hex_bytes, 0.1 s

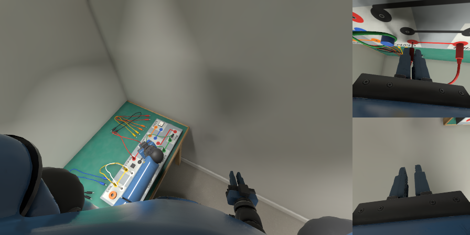R 253 645 144, 14 49 86, -99 0 16, 18. L -211 828 364, -50 68 54, -73 0 -68, 10. Base. Camera 900, 0 82 57, 100 0 0

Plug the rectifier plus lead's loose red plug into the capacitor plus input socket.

800800800800800800CDE80E7FA814800800800FF0800800800
